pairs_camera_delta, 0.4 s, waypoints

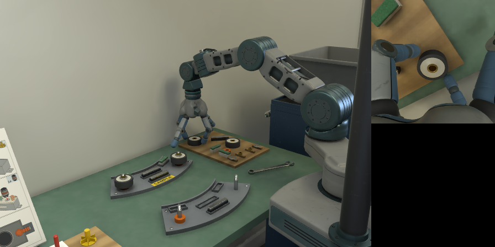R 34 54 1473, 4 94 34, -79 -18 59, 66, tips 0 -42 157, 124 0 138, 0 43 158, -124 0 138. Camera 582, -4 -94 -34

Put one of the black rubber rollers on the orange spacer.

position x=+0 y=+2 z=+1 rotation rx=+0.0 ry=-0.1 rz=+0.1 grip=-10 thumb thumb_x=+0 thumb_y=+5 thumb_z=+0 index index_x=+0 index_y=+0 index_z=+0 middle middle_x=+0 middle_y=-6 middle_z=+0 ring ring_x=+0 ring_y=+0 ring_z=+0
